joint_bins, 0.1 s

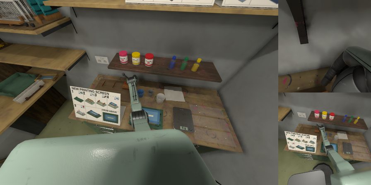R joints -96 41 53 -11 -49 67, -12 821 78, -44 37 -82, 70 71 -5, 11, tips 19 34 149, 21 78 150, 8 52 89, -13 48 80. Torso joints 737. Base. Head 86 52. Camera 35 76 811, 4 62 -78, 100 -7 0

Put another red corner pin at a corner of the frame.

128 129 121 127 134 130 26 128 128 128 128 128 128 128 128 128 128 128 128 128 128 128 128 128 128
